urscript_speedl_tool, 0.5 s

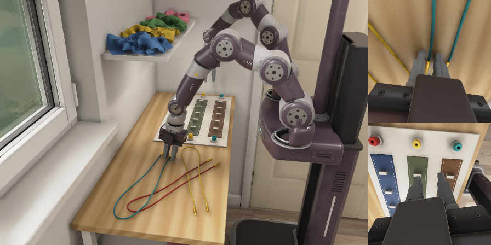R 131 583 1632, 0 100 0, 100 0 9, 29. L -55 698 1082, -15 99 6, -91 -16 37, 19. Base. Camera 713, 0 46 89, 100 0 0

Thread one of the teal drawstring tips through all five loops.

speedl(in_tool([0.000, 0.000, 0.000, 0.00, 0.00, 0.00]), a=5) # right
rq_move(175) # right
speedl(in_tool([0.001, 0.003, -0.018, -0.01, 0.00, 0.00]), a=5) # left
rq_move(254) # left
set_base([0.000, 0.000, 0.000])
